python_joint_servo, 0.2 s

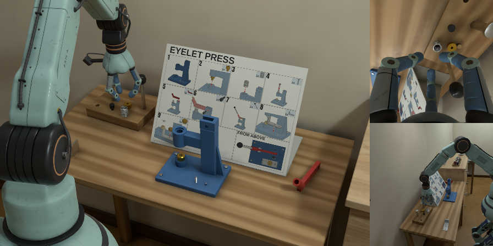R joints -7 36 91 -2 46 25, 528 67 905, -1 -1 -100, 96 -28 0, 34, tips 0 -25 146, 22 12 146, -22 12 146. Torso joints 279. Base. Camera -676 -530 1748, 77 26 -59, 29 -96 -4
arm.servo_j([-0.126, 0.624, 1.587, -0.035, 0.805, 0.429])
arm.gripper.move(0.034)
arm.move_thumb(0.000, -0.025, 0.146)
arm.move_index(0.022, 0.012, 0.146)
arm.move_middle(-0.022, 0.012, 0.146)
torso.move(0.279)
base.move(0.000, 0.000, 0.000)

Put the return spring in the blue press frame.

arm.servo_j([-0.135, 0.677, 1.551, -0.034, 0.780, 0.469])
arm.move_thumb(0.000, -0.026, 0.146)
arm.move_index(0.022, 0.013, 0.146)
